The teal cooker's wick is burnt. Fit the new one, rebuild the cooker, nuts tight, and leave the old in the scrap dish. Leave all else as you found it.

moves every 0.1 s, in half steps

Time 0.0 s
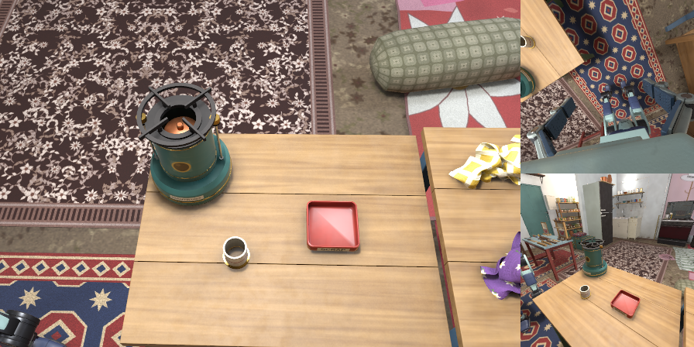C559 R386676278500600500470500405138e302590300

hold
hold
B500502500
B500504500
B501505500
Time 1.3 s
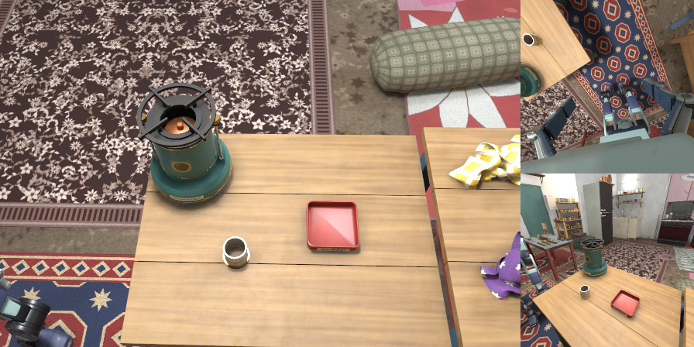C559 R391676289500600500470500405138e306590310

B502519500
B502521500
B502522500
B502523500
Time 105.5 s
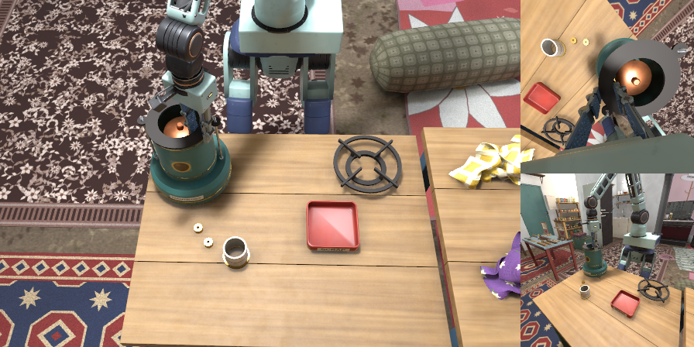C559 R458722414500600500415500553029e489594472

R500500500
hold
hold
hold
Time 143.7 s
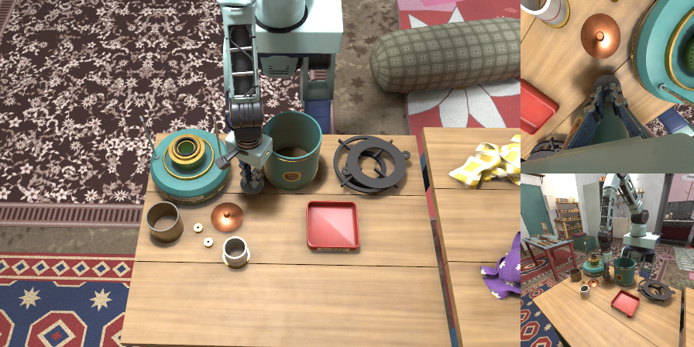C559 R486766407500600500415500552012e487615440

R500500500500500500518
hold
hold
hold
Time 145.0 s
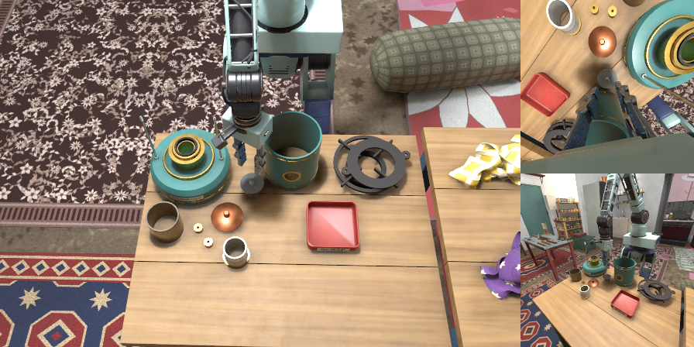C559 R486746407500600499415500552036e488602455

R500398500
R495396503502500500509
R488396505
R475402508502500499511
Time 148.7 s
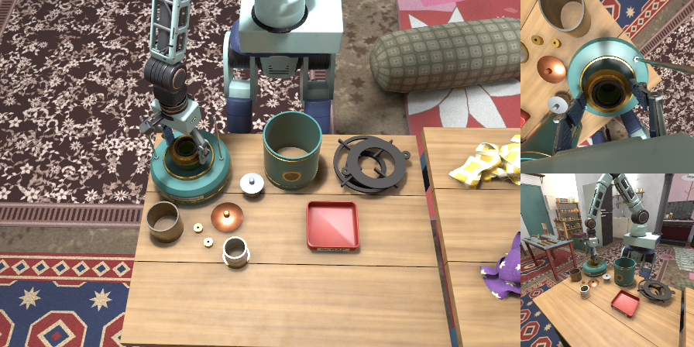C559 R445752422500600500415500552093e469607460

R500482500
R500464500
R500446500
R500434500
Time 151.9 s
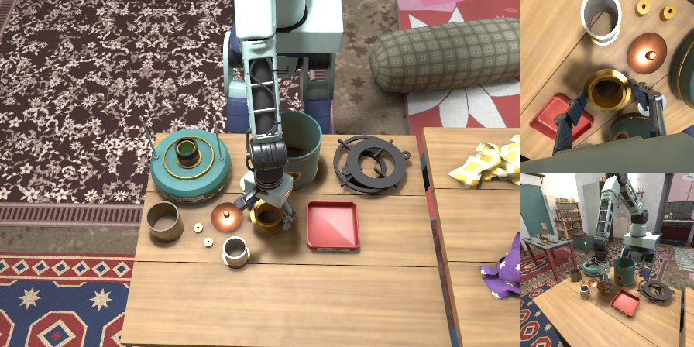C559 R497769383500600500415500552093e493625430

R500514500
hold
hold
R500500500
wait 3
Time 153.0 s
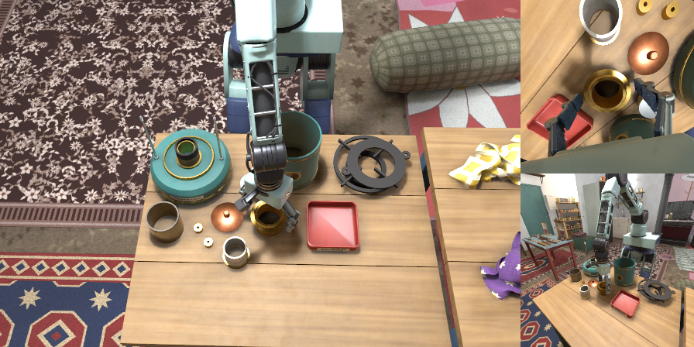C559 R497771383500600501415500552112e493626429

hold
hold
R500494500
R500478500
R498456501
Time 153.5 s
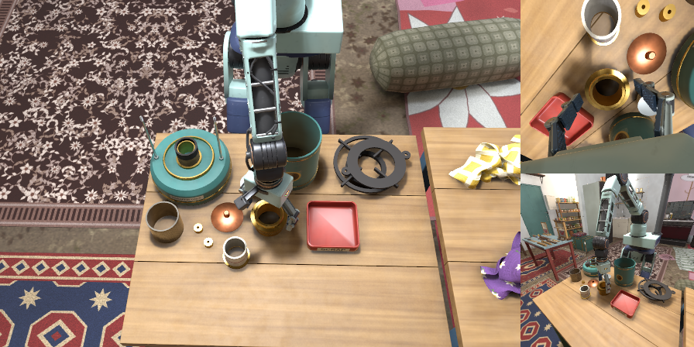C559 R497768383500600500415500552112e493625430

R495432505
R484414513500500500493
R465414526
R445424540500500500487
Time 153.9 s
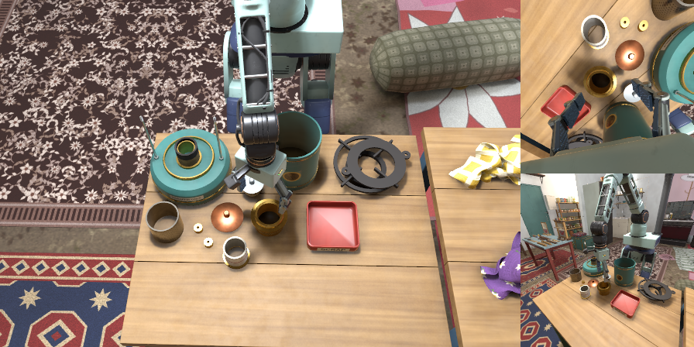C559 R493752386500600500415500552105e491613441

R432440551
R424454557502500500493
R419466558
R419474558502500499493
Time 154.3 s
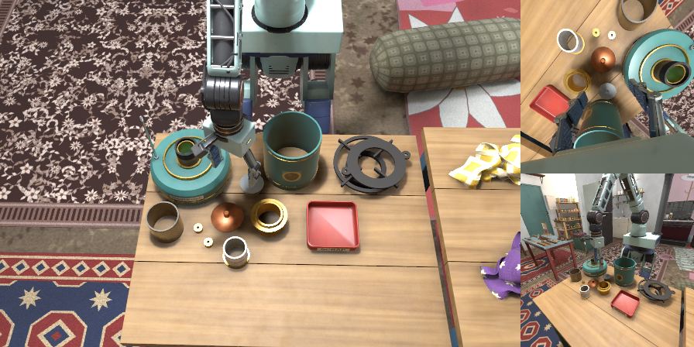C559 R475740400500600500415500552090e485603455

R417480562
R415486561500500500493
R415494561
R419500560502500500496
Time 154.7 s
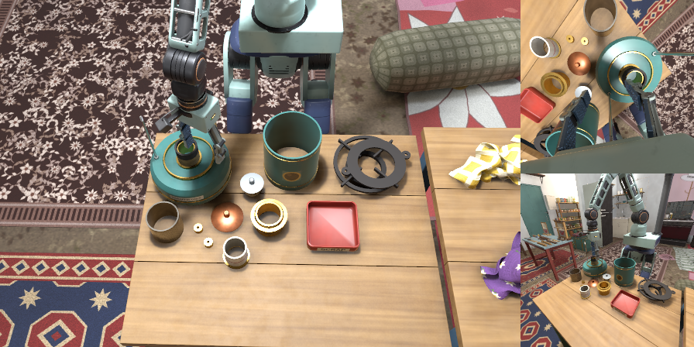C559 R456737414500600499415501552078e478600465

R427508554e467502525
R442514543e469504517
R464518528e478506505
R482516514e486506499
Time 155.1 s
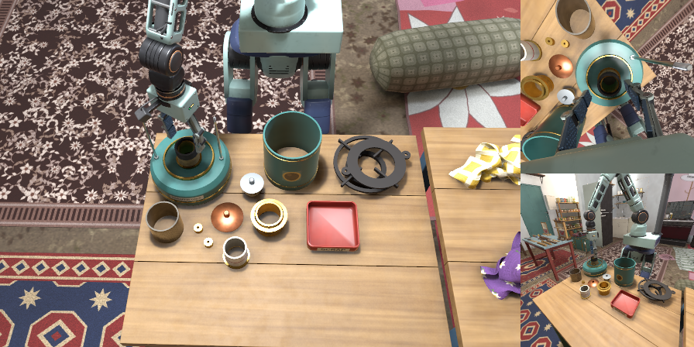C559 R445741422501600500415501552076e471601469

R493508504
R496502501
hold
hold
hold
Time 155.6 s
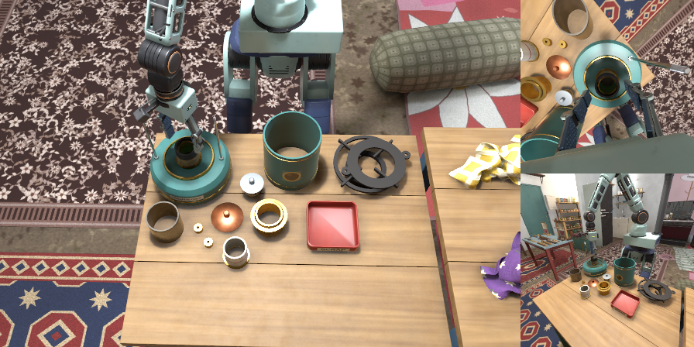C559 R444741422500600500415500552076e470601469

R500510500
R498524500
R498536500
R500540500
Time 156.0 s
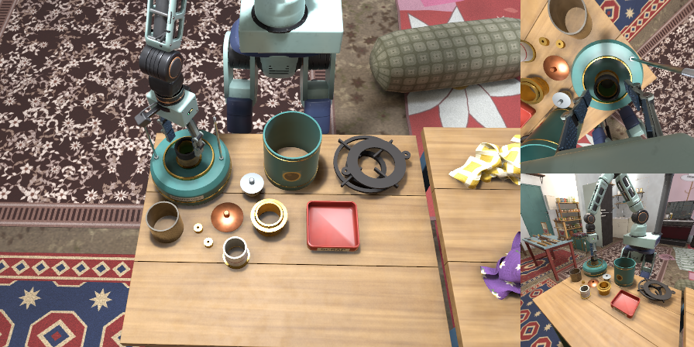C559 R444745422500600500415500552076e468604466

R502536500
R500526500
hold
R500502500
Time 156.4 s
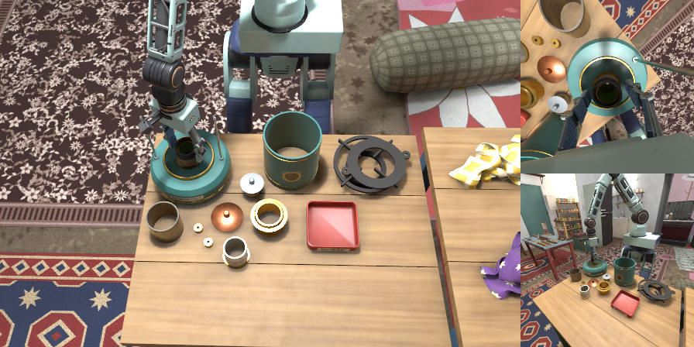C559 R444752422500600500415500552076e466607463

R500500500500500502477
hold
R500500500500500500500
hold
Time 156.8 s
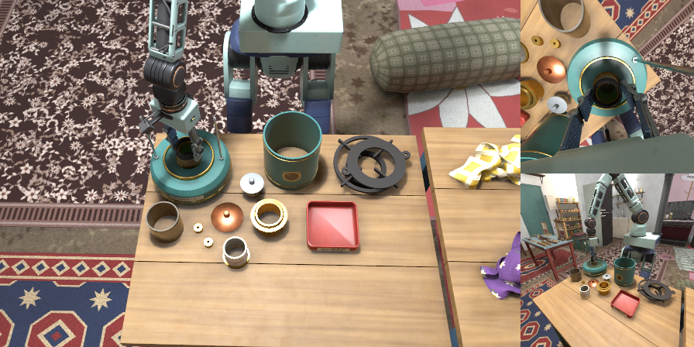C559 R444752422500600500415500552057e466606462

hold
hold
R500496500
R500482500
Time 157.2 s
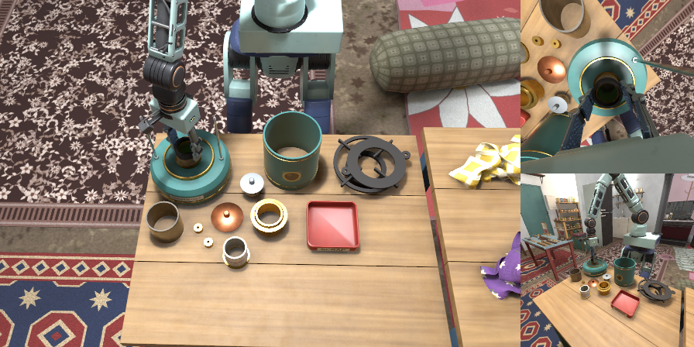C559 R444751422500600500415500552057e467606463

R500464500
R500448500
R502438500
R502432500
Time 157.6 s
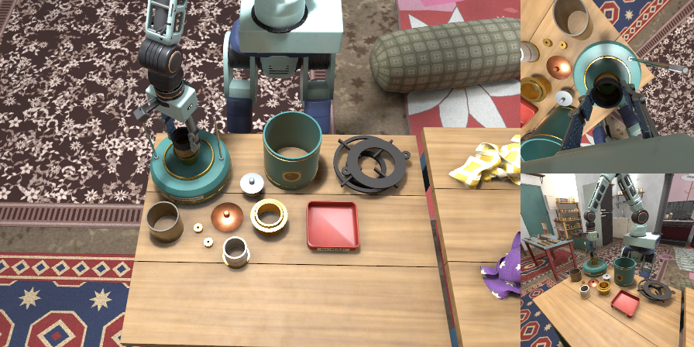C559 R444739422500600500415500552057e471601469

R500428502
R500416500
R500402500
R504396499
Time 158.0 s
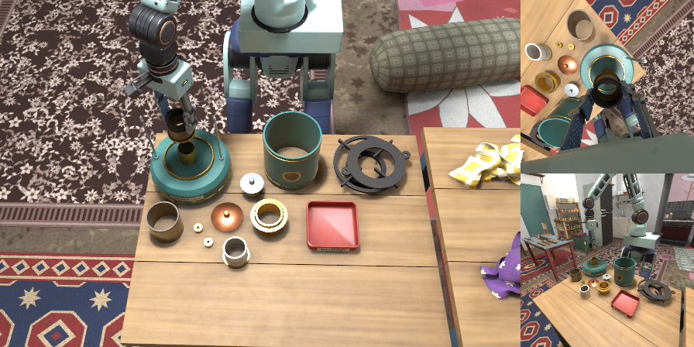C559 R444719422499600500415500552057e480594478

R512398495
R528406486
R549424477
R570452468
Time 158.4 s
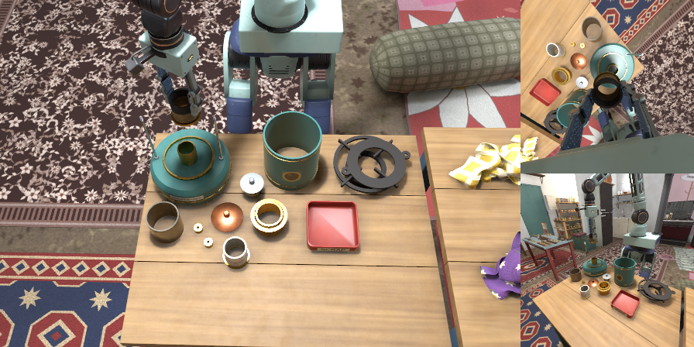C559 R452700418499600500415500552057e491590486

R586478460
R594502455
R594520455
R591534459
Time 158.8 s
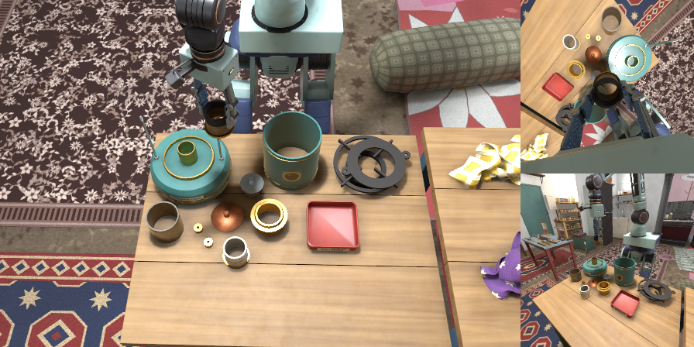C559 R473702409499600501415499552057e494589484

R591542459
R586546460e490514458
R586550460e490516450
R582554461e495520445
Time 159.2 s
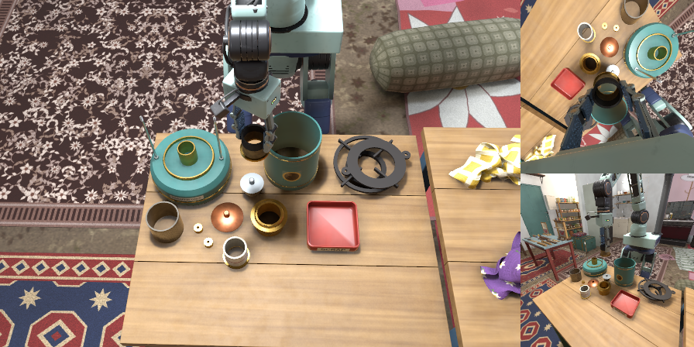C559 R490711401500600501415499552057e493592474

R581556463e500524440
R581560463
R577560464
R577564464498500500500
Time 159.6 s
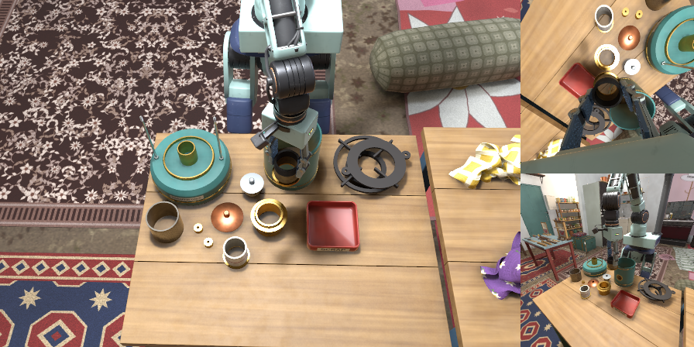C559 R510726392500600501415499552057e494599459

R575564465
R575568465
R572570467
R570574468
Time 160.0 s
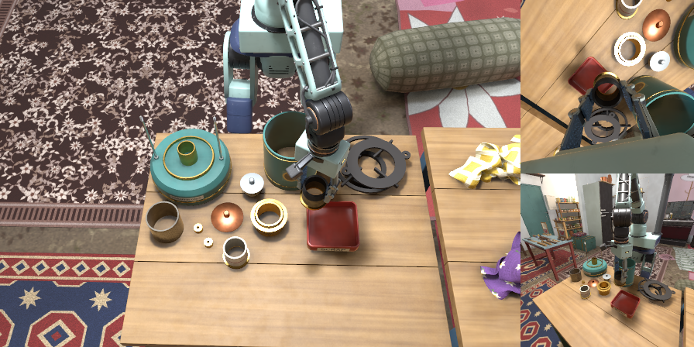C559 R526742384500600501415499552057e501609443

R565574471
R554574474
R542566480
R523552489
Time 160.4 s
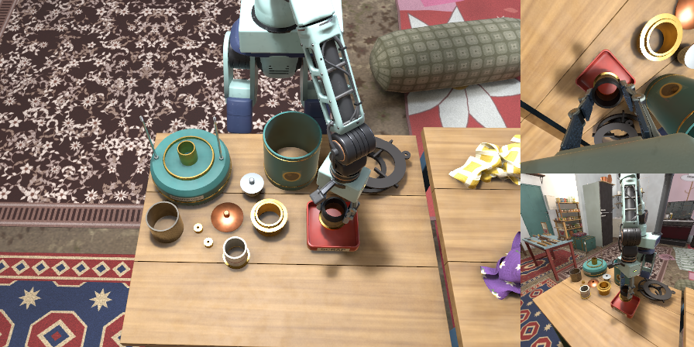C559 R537757379500600501415499552057e509621432

R507534496
R500516498
hold
hold
hold
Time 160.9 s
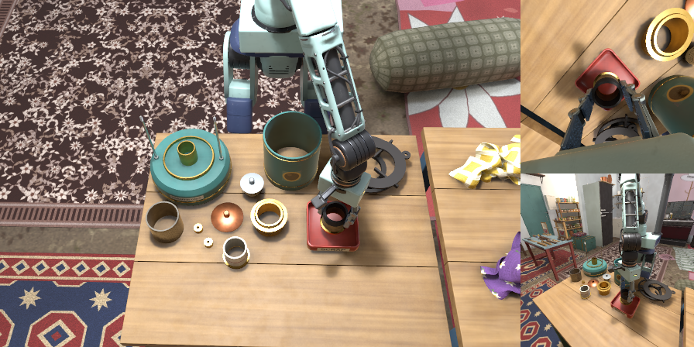C559 R537761378500600500415500552057e511624430

R500514500
R500528500e497518487
R500532500
R500528500
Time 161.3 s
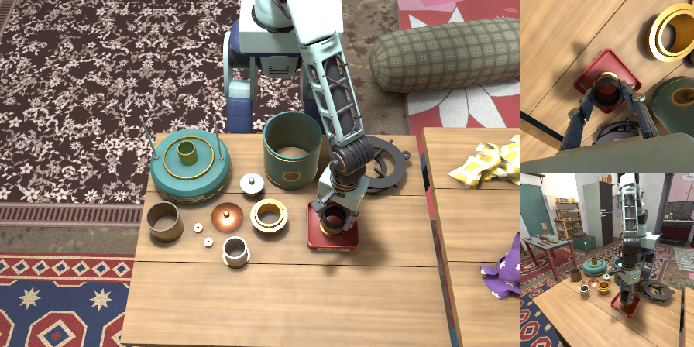C559 R537765378500600500415500552057e510628427

R500524500
R500518500
R500510500
hold
